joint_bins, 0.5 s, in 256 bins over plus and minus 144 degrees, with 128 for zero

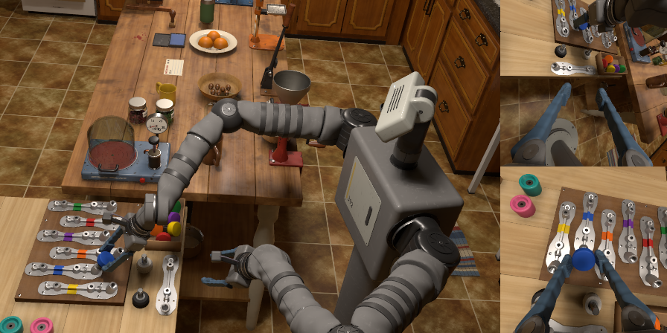R joints 95 18 -122 71 84 -60 -101, 758 -151 25, 55 -12 -83, 7 -98 19, 46. L joints 102 42 -115 129 -141 42 77, 485 10 122, 40 -58 -70, -45 -80 40, 53. Camera 712 994 1346, -22 -73 -65, -97 21 9

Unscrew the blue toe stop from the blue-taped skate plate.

129 127 125 128 129 129 84 77 128 128 128 128 128 128 128 110
